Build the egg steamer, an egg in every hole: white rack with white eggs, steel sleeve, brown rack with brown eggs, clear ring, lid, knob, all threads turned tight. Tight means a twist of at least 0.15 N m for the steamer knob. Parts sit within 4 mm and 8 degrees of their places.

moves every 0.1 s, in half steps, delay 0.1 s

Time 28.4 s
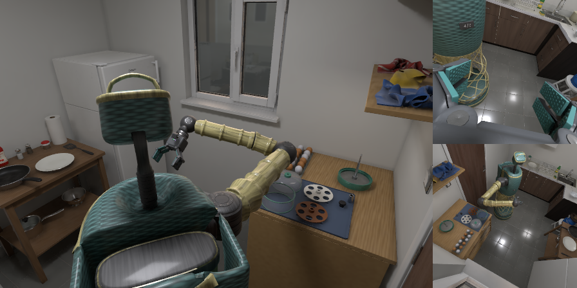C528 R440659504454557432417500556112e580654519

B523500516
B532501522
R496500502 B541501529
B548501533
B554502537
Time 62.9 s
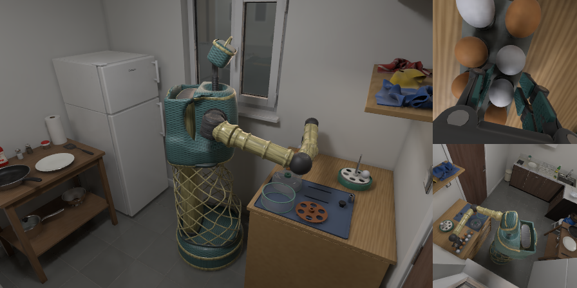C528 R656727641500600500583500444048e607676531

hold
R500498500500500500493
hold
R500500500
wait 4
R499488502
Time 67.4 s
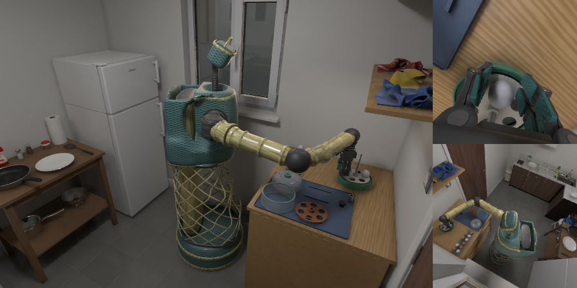C528 R692719580500600497516503599054e596659510

R500470503500502500500e498494499
R495450511500514500500e500482500
R491442520500532500500e505478506
R485462536500558500500
R478488548500580500500
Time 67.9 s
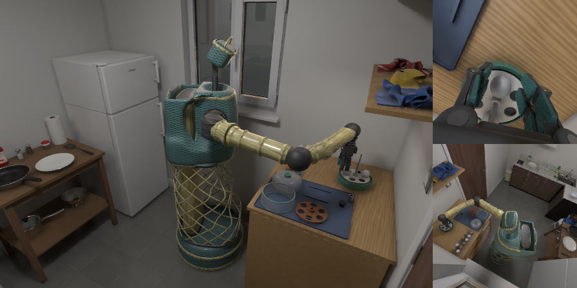C528 R691708583500600497533503594054e597656511

R475504553500590500500
R476502552501592498500e511512515
R476504552503592500500
R476504552503592500500
R476504552500592500500
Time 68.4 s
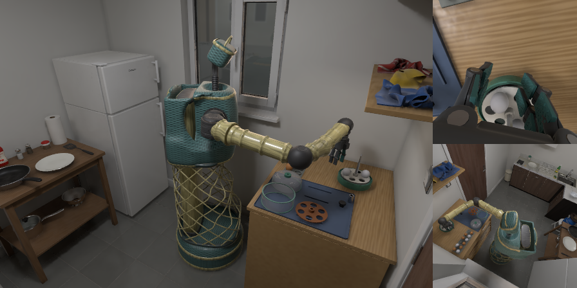C528 R685709597498600499592502538054e599657515

R475504553500592500500e513508519
R477504554501590498500e512516518
R476506552501592498500
R477504550500592500500
R475504553502592501500
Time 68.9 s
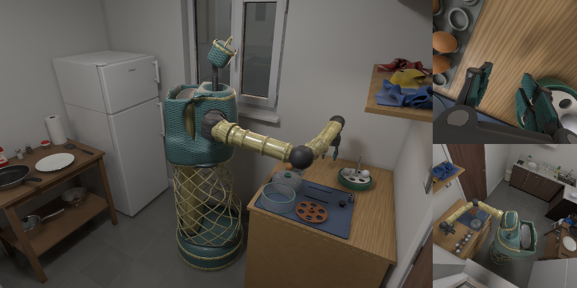C528 R678710611499600500589501455054e603659519

R475504553501592498500e512512521
R476504552500592500500e511516520
R476504552500592500494e513514524
R476504552500592500500
R476504552500592500500
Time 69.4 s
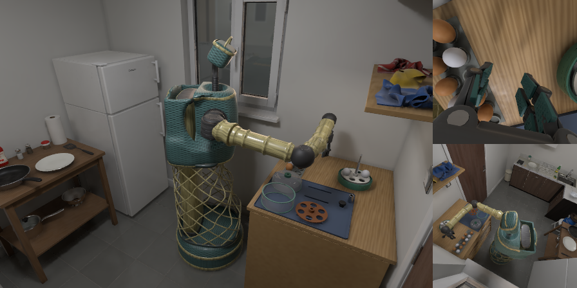C528 R672711625499600501524501403049e606662525

R476504552500592500500e515506527
R476504552500592500500e515510530
R476504552500588500500e516512533
R478502546500580500500e512514528
R481502538500570500500
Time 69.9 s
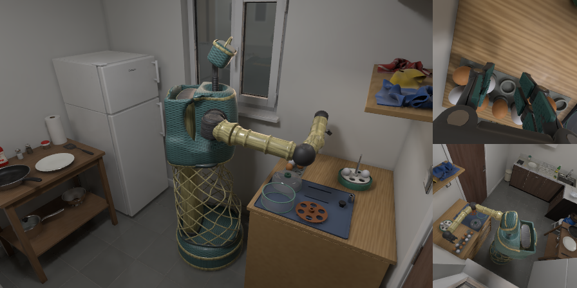C528 R665713640500600500438500421048e610665533

R488502528500552500500
R492502519499532502500
R496502509500514500500
R499500502500504500500
hold
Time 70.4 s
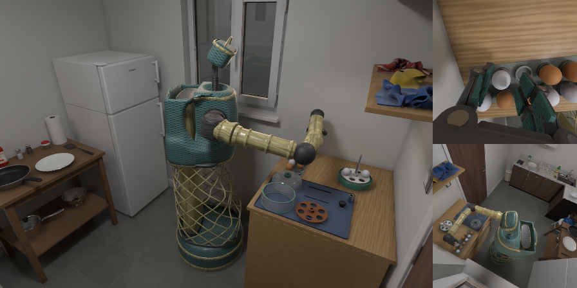C528 R664713644500600500419500441048e611665536

hold
R499514504
R498530506
R499548504
R500558503e496534502
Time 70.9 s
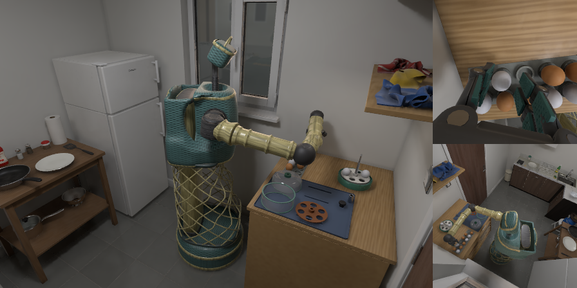C528 R663717645500600500419500441048e611668537

R499550502
R497530500
R500512500
hold
hold
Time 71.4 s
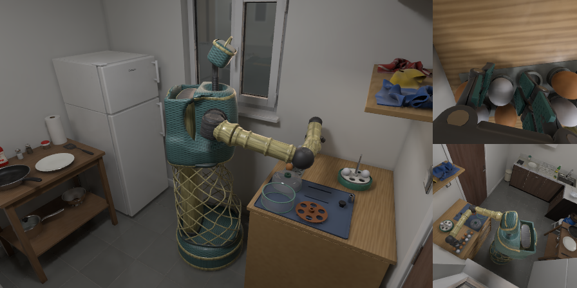C528 R663727645500600500419500441048e611672537

hold
R497498500500500500493
hold
R500500500
hold
R500500500500500500497
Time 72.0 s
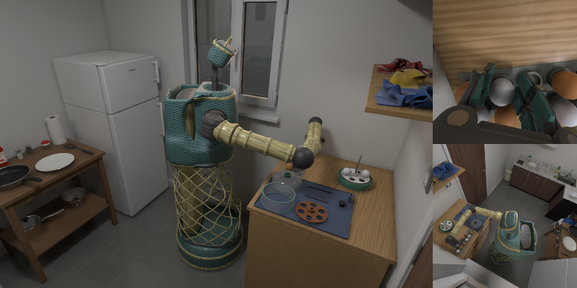C528 R663727645500600500419500441044e611672537

R500500500500500500497
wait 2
R499488502
R501474498500502500500
R508458481500506500500
R517452461500514500500
R530458428500526500500e480482455
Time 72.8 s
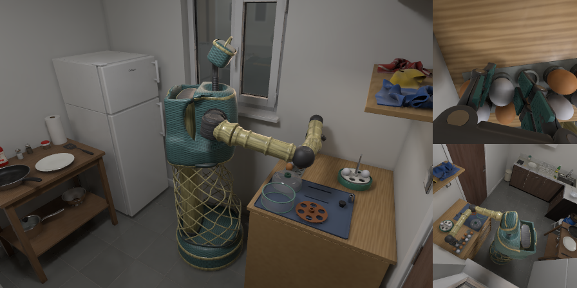C528 R665720642500600500417500444044e610668534

R541468402500534500500e471490441
R547472391501538498500e467490438
R548470389501540498500
R547472391500538500500
R547472391500538500500
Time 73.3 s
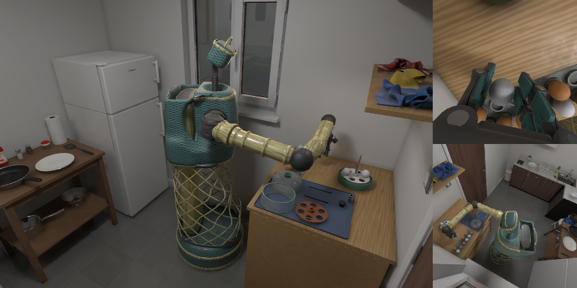C528 R676711615501600501404501474044e601664519

R548470389500540500500e473488459
R548470389500540500500
R545472393500538500500
R547470394500540497500
R548466392500542497500e483484476
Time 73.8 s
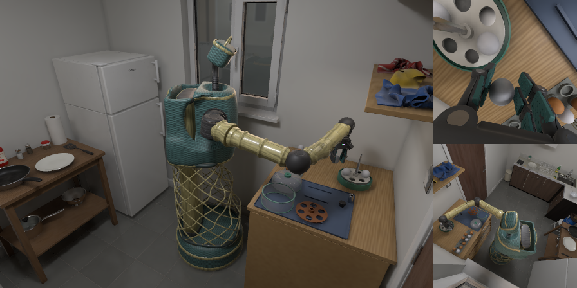C528 R688704585501600502401500510044e594659508

R548468397498544499500e487490484
R543482413498546499500e492488490
R535498436498544499500e496492495
R520514465498528499500e498506499
R508520489498510499500
